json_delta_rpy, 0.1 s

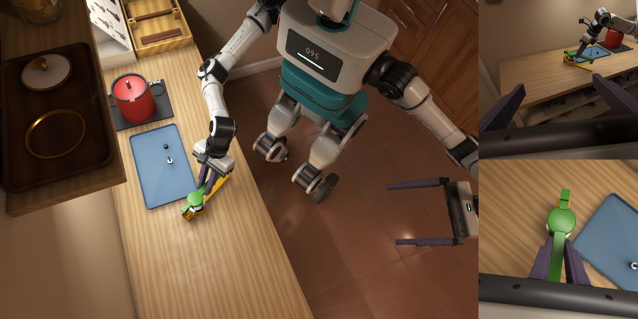R 620 -18 864, 42 3 -91, 7 -100 0, 21. L 382 463 1072, 60 -72 -35, -73 -67 12, 128. Base. Camera 857 370 1875, -34 -33 -88, -69 72 0

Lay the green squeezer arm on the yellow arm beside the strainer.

{"right": {"position": {"x": 0.1, "y": 0.0, "z": -2.0}, "rotation": {"roll": 0.0, "pitch": 0.0, "yaw": -0.3}, "grip": 0.00}}
